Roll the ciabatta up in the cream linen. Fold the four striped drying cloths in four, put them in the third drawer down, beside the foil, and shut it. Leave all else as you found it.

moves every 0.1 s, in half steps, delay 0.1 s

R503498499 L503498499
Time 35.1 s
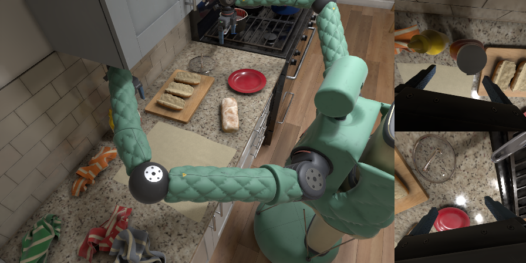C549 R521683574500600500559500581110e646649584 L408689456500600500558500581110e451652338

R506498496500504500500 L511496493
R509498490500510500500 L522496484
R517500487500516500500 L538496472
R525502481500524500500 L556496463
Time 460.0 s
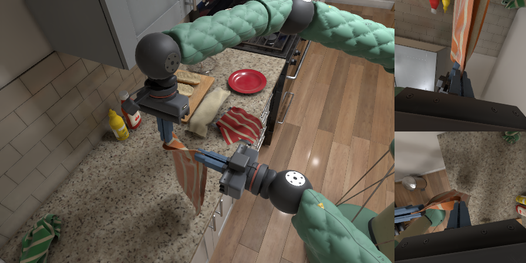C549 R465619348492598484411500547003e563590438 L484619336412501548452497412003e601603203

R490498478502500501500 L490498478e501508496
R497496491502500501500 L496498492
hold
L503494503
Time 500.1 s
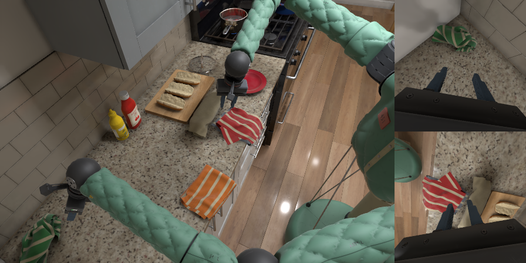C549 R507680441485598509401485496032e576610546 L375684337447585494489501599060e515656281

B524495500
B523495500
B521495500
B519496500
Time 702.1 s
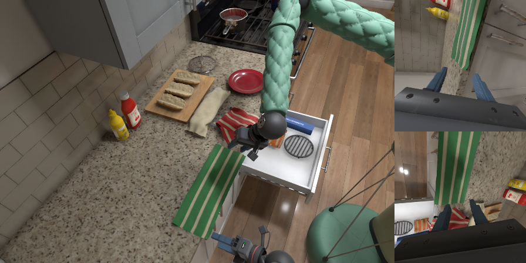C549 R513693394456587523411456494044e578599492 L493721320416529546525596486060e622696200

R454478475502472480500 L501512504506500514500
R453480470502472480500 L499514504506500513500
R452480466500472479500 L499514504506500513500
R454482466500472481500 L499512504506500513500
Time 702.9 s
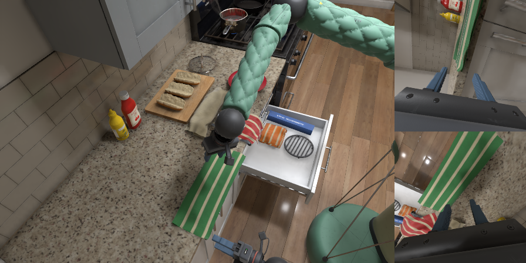C549 R491686379478597511412486454044e570602478 L491726321413508548506600496060e634720210

R458488466502472482500 L496498505504498508500
R460488466502470482500 L494496506
R463486465502470482500 L491496508
R463486465504472480500 L488496511
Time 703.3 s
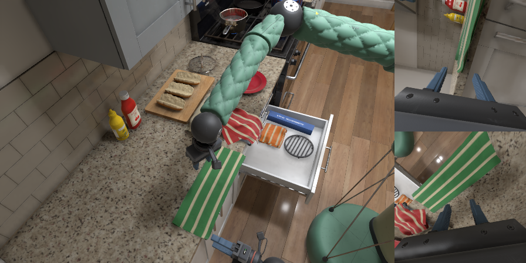C549 R482684371491599509424499436044e564607466 L489727322412504547503600498060e634725214

R463488465504472480500 L486494510
R467490466504472482500e475528408 L484492510
R470490469503474484500 L486494512
R478490476502480488500 L490494512
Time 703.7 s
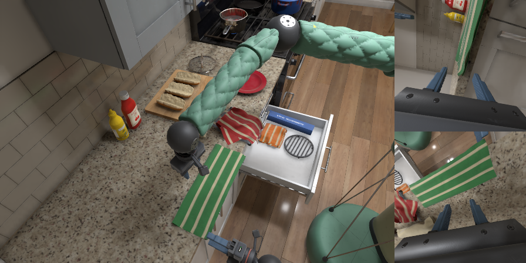C549 R474682363503599511439511421044e560611449 L485726324412504547503600498060e631725216

R488494486501488492500 L494494506
R495494496501494496500 L499494504
L501496503
hold
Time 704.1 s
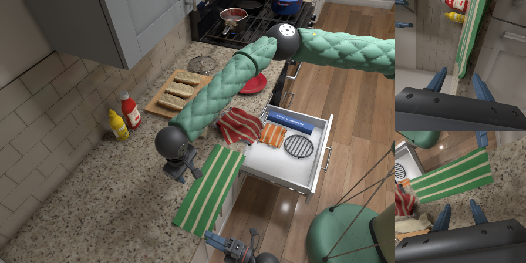C549 R472681361507599512445514418044e559613444 L484726325412504547503600498060e629725217

hold
hold
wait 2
L501496503
L496494505
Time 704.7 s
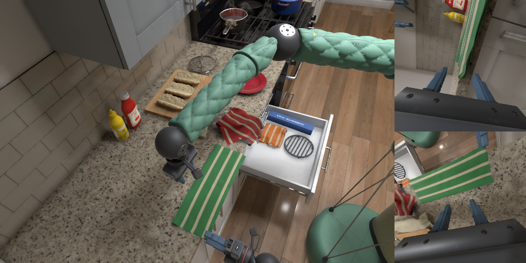C549 R471681361507599512445514418044e559613444 L484726325412504547503600498060e629725217

L494494506502502501500
L494494504
L494492504
L494492506
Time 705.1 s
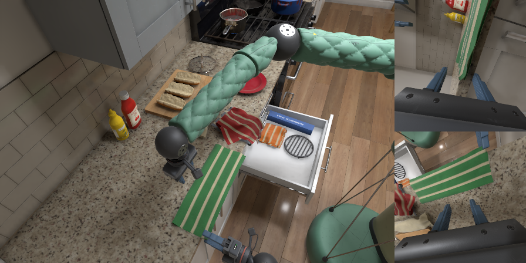C549 R471681361507599512445514418044e559613444 L482725325412503548503600499060e628725218

L496494505
hold
hold
L502496501499500502491
hold
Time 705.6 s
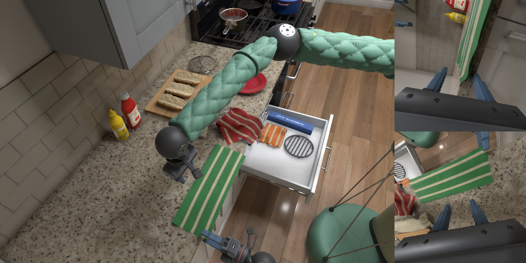C549 R471681361507599512445514418044e559613444 L482725326412503548503600499060e627725218

hold
L501496503500500500491
hold
L503496503500500500491
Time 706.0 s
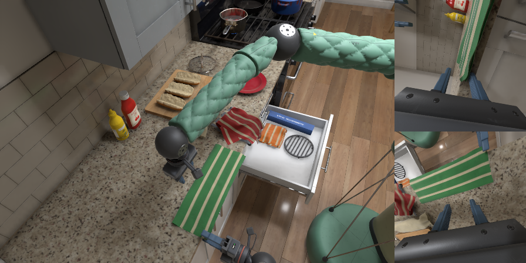C549 R471681361507599512445514418044e559613444 L481725326412503548503600499042e627725219

hold
L502496501500500500491
L502496501
L502496501500500500491
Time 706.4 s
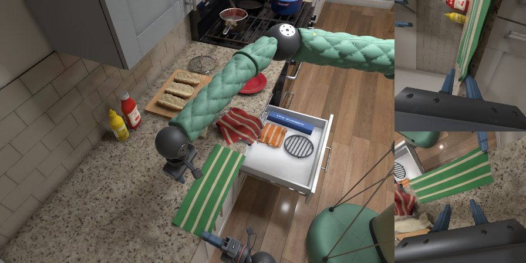C549 R471681361507599512445514418044e559613444 L481725326412503548503600499024e627725219

hold
L501496503500500500493
hold
L503496503500500500497
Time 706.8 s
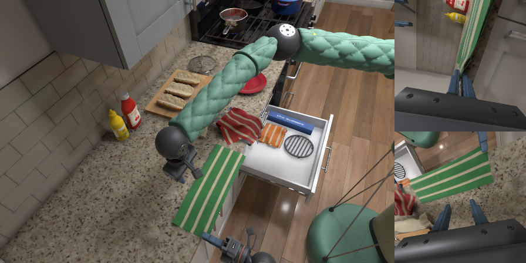C549 R471681361507599512445514418044e559613444 L481725326412503548503600499006e627725219

hold
hold
hold
L502496501500500500497
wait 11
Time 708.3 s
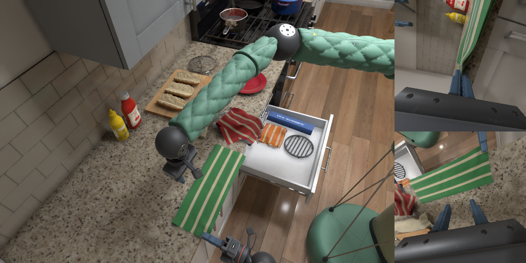C549 R471681361507599512445514418044e559613444 L481725326412503548503600499003e627725218

hold
L503492503492500504500
L503484503487500508500
L505476504480500510500
L506470506472500514500
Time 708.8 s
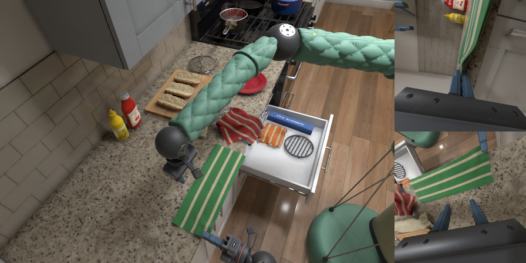C549 R471681361507599512445514418044e559613444 L482723326412503548498599490003e625722217

L506464508467500517500
L505464510467500517500e464452482
L506462513467500517500
L508464513467500517500
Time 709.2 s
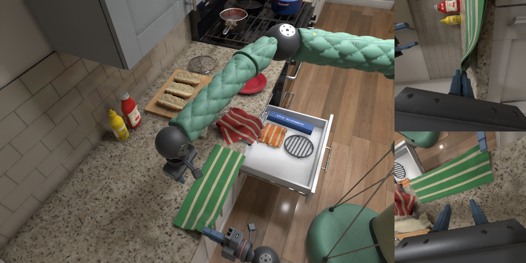C549 R471681361507599512445514418044e559613444 L483715328412503547485593466003e619712212

L510464514467502517500
L512460516467502519500
L511460518467500519500
L512462523467500517500
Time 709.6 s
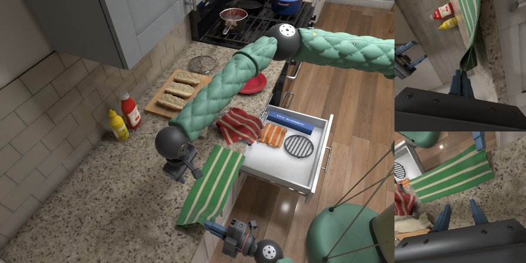C549 R471681361507599512445514418044e559613444 L484708331411503546474579445003e614702209

L514462523467500519500
L514466523467500519500
L515470524467500519500
L515472526467500517500
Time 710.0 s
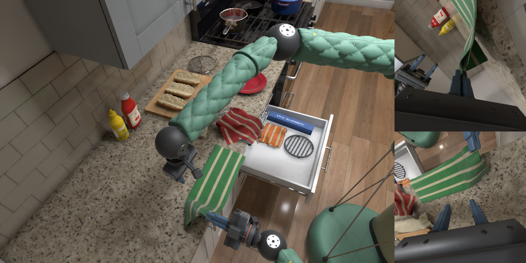C549 R471681361507599512445514418044e559613444 L487701336411502546464559427003e609694208

L514474528467500517500
L516474528467500519500
L516478528467500517500
L516482528470500516500
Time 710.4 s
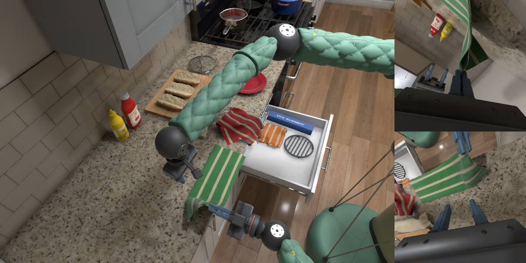C549 R471681361507599512445514418044e559613444 L490697341411501545458534416003e604688208

L514484523477500514500
L512488516484502510500
L508494509
L503496503497500501500
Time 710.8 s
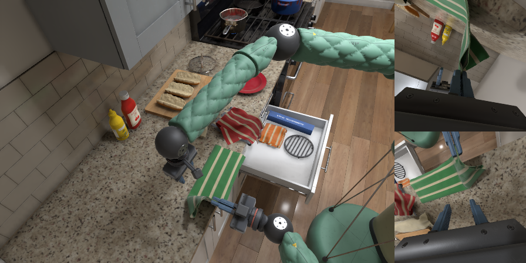C549 R471681361507599512445514418044e559612444 L492695345411501545456520413003e601686209

hold
hold
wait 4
R510498495497498501491 L503496503497500501500
R519498487
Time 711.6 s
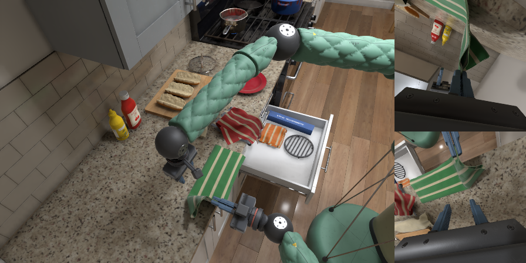C549 R472681361507599512445514418044e559613444 L492695345411501545456520413003e601686209

R530498478495498503500 L503496503495500503500
R536498472493496502497 L501496503495500503500
R539502469493494502500e497512491 L501494503495500503500
R538504468492496504500e497510491 L501496503492500504500
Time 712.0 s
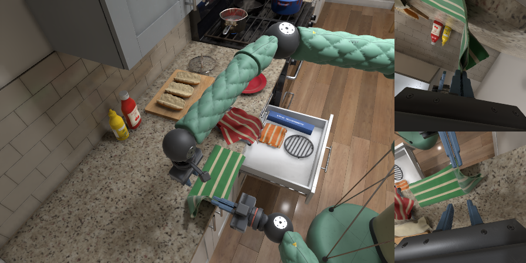C549 R478682356505600509447510416032e559612447 L492695345411501545455517412003e601685209

R534504471492496504500e495514490 L502496501492500504500
R531506476493496502500e496518492 L504496501494500504500
R525508481493494502500 L503496503492500504500
R522508484492494504500 L501496503492500504500
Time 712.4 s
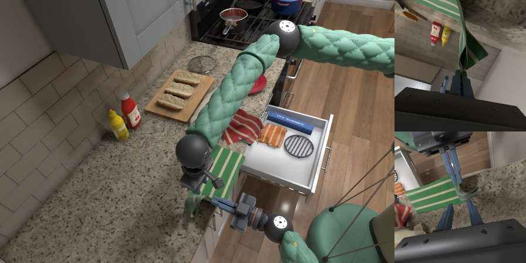C549 R484684349502600504450504414032e559612449 L492695345411501545455511411003e600684209

R516510490 L501496503494500504500
R510514495495498503500 L503496503494500504500
R507520498 L503496503495500503500
R506526500 L502496501495500503500
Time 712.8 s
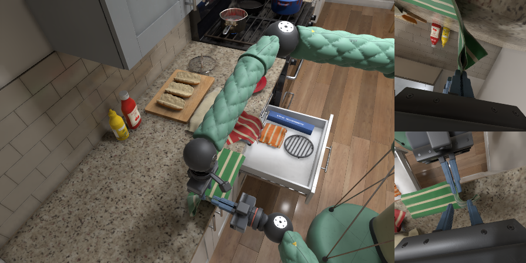C549 R487687347500600500452500412032e559615451 L492695345411500545455506411003e600684209

R506534500 L502496501495500503500
R504538501e492532480 L502496501495500503500
R503540503e492532480 L503496503495498503500
R504540501e492530479
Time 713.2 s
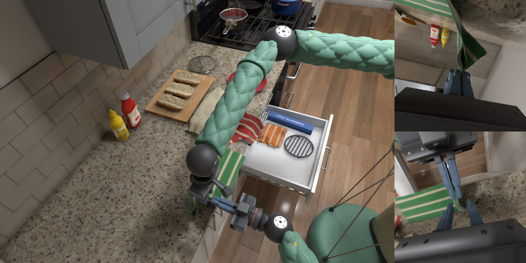C549 R487695346500600500452500412032e559619450 L492694345411500545455502411003e600683209

R504532501e493530481 L503498503497500501500
R503520503
R503508503 L502496501497500501500
R504500501
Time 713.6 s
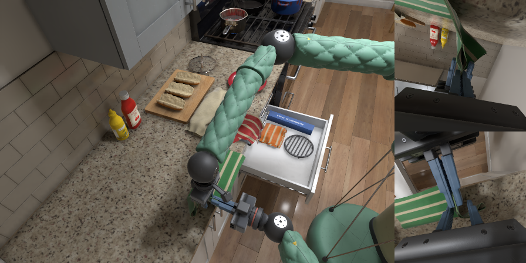C549 R487702346500600500452500412032e558622450 L492695345411500545455500411003e599683209

L503496503
hold
hold
hold
R498496506500500500491
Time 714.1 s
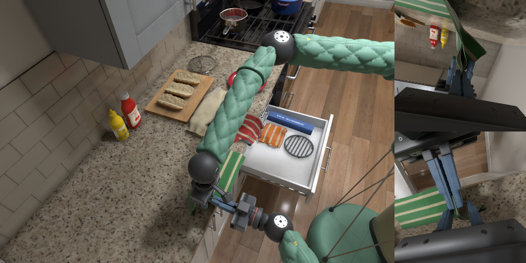C549 R487702346500600500452500412032e558622450 L492695345411500545455500411003e599683209

R495498509
R489498513
R486498519500500500497
R483498520
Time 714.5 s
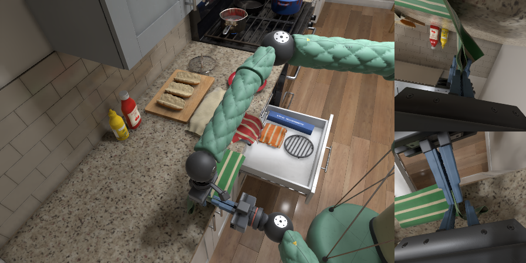C549 R485703349500600500452500412020e558622451 L492695345411500545455500411003e599683209

R483498522
R481498519
R479498519
R479496519
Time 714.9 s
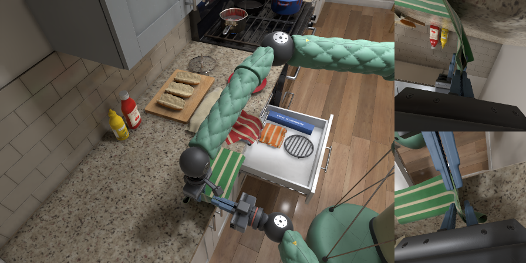C549 R480703353500600500452500412020e558624451 L492695345411500545455500411003e599683209

R479496519502500501503e497510478
R480496517
R479494514
R479496514
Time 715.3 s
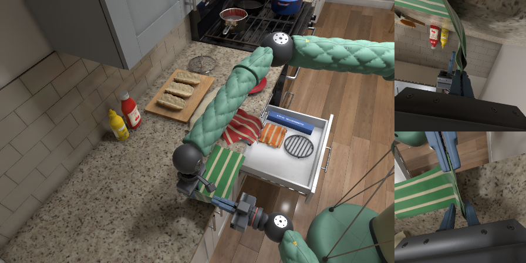C549 R475703356500600501452501412023e558624450 L492695345411500545455500411003e599683209

R481496515
R488496511
R491494508
R496494505
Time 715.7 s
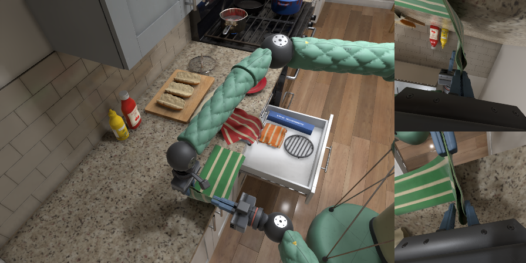C549 R471702358500600501452501412023e558625450 L492695345411500545455500411003e599683209

R501496503
hold
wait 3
R501492503
R497488501498500499500
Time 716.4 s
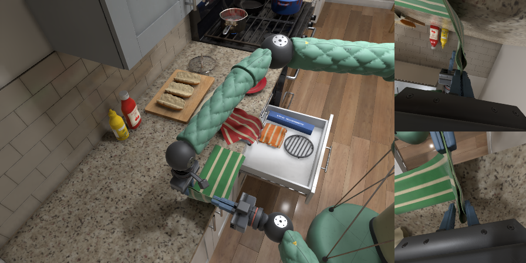C549 R471702358500600501452501412023e558625449 L492695345411500545455500411003e599683209

R496486499
R497488501
R499490502499500502500
hold
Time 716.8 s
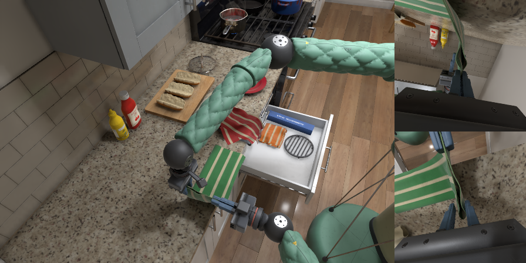C549 R470700358500600500452500412023e558624449 L492695345411500545455500411003e599683209

hold
R503496503500500500491
hold
hold
R504498501500500500492
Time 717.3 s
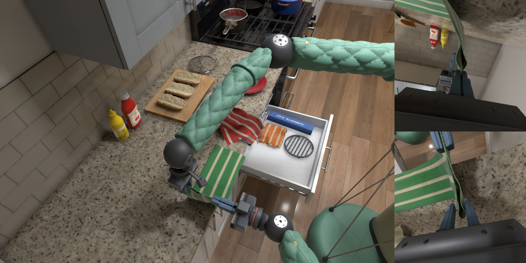C549 R470700358500600500452500412014e558624449 L492695345411500545455500411003e599683209

hold
R504496501500500500497
R501496503
R501496503500500500497
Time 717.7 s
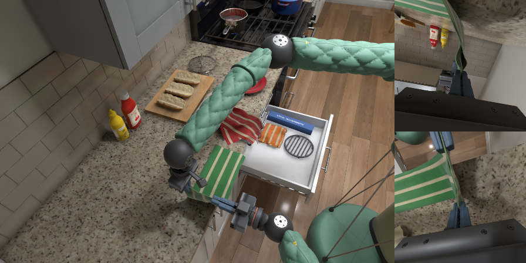C549 R470700358500600500452500412003e558625449 L492695345411500545455500411003e599683209

hold
hold
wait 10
R508494509497500501500 L505496510497500501500
R511490518495500503500e501502509 L511494518495500503500
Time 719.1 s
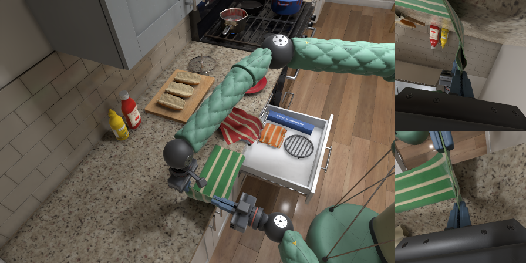C549 R470700358500600500452500412003e558624450 L492695345411500545455500411003e599683209

R516486530492500504500e504500527 L517492531492500506500
R520486536492500506500 L521490540489500507500
R525486541490500505500 L523492545487500506500e471500526
R524488543490500505500 L525494548485500508500e468498528
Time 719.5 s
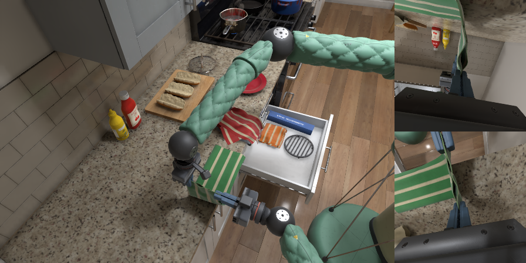C549 R473698364497600495452494412003e561622462 L495694352411500545455492411003e595683213

R523488545490500505500 L525496546485500508500
R522490543490500505500 L525494546487502508500
R522492543490502505500 L525496546487502508500
R524496543491502503500 L523498545487500508500
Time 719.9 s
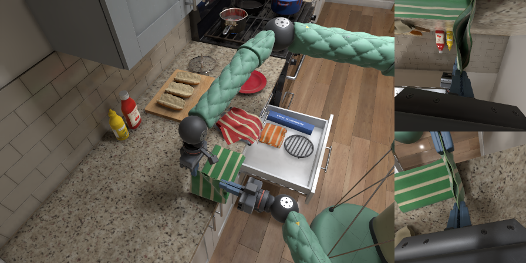C549 R478696373493599487453485413003e565622477 L500693361411499545456480413003e589683218

R524498543490500505500e520514550 L525500548485500508500
R523500545490498505500e520514548 L525500548482500509500
R523502545490500505500 L525502548480500510500
R523506545491500503500 L523506545480500510500
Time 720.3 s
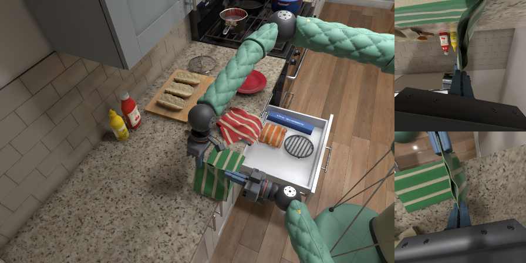C549 R482697383489597480453477415003e572623491 L505694371411499546457467416003e584684225

R524508543492500504500 L523508545480500510500
R522510543492500506500 L523512545482500511500
R524512543490500505500e524522543 L525512546482500511500
R523512541490500505500 L524514543480500510500
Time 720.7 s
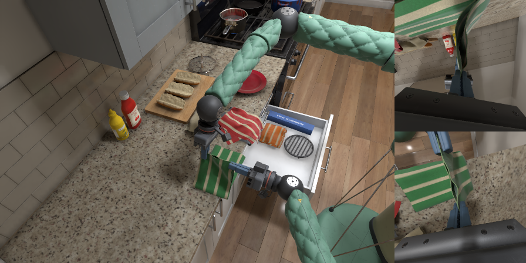C549 R487699392485595474454470416003e578627503 L510697381411498546461452422003e578686233

R521510540490500505500 L522512543480500510500e470496541
R521516540490500505500 L522516543479500512500
R519518540490500505500 L521520540477500512500
R520522536490500505500 L521524540475500513500
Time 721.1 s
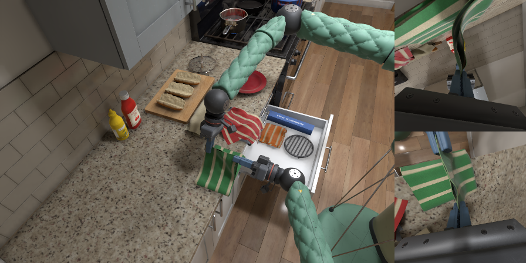C549 R491703401482593467455463419003e586631514 L515700390411497546466437430003e573686242

R521524534490500505500 L521524538475500513500
R519526531490500505500 L522526536475500513500
R517528531490500505500 L519530533475500513500
R516528528490500505500e522528524 L516532530477500514500
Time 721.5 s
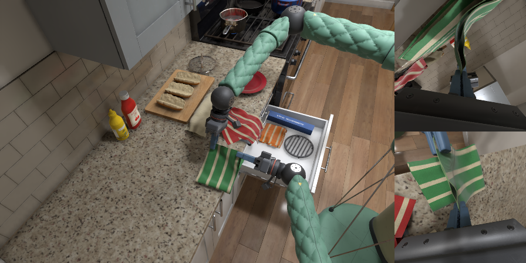C549 R495709409478589461457455422003e594637522 L519707399411498546473422444003e568686250

R515532524490500505500 L515534526477500514500
R511530518492500506500 L515534519477500512500
R508524513494500504500 L510524514482500509500
R508518507495500503500 L508518509487500506500
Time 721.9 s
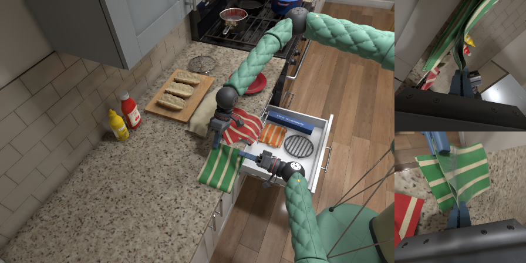C549 R497716414475585455459448425003e599642528 L521715405412497547481411458003e566688257

R506506502 L505508504
hold
hold
hold
hold
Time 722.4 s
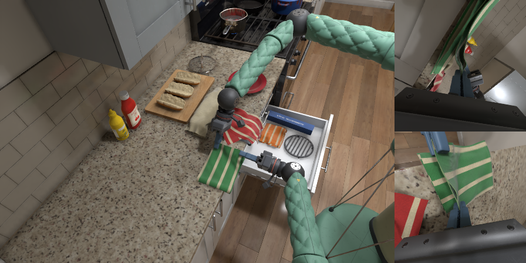C549 R498718415474585453459447426003e600643528 L522716406412497547482410461003e566688258

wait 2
R502496494 L502496494
L500498494
L501498496
hold
